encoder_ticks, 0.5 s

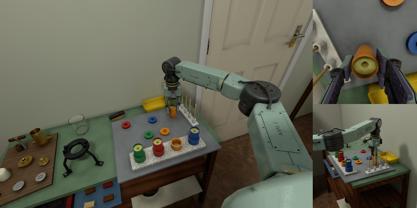R joints 21 97 -89 70 -84 93 -130, 832 158 78, 0 0 -100, 0 100 0, 40. Torso joints 582. Base. Camera 184 201 596, 80 6 -60, 1 -100 -8
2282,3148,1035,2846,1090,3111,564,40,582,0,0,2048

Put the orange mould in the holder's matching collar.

2295,3162,1047,2873,1101,3123,580,36,582,0,0,2048
